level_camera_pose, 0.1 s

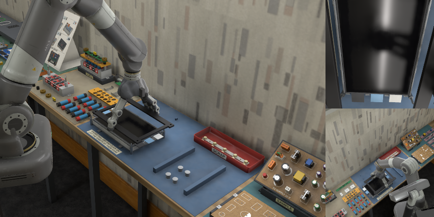R -91 820 1335, 0 100 0, 73 0 68, 152, tips 0 -103 169, 30 101 171, 0 101 171, -30 102 171. Base. Camera 899, 2 50 86, 100 -3 0
R477705584500600500573500568152t500500500i500500500m500500500r500500500 B500500500

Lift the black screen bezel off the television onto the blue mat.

R486705574499600500574500568152t500514507i500494503m500492503r500494502
